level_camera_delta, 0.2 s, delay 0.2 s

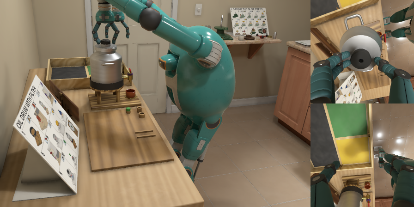R -217 410 1856, 0 100 1, 97 0 22, 108, tips 0 -63 145, 12 62 147, -12 62 146. L -228 354 1480, 2 100 0, 100 -2 -6, 56, tips 0 37 145, 12 -36 147, -12 -35 147. Base. Camera 683, 2 42 91, 100 -4 0

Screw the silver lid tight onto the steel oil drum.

R500500500500500500501t500500500i500501500m500501500 L500500502499413501498t500498500i500502500m500502500
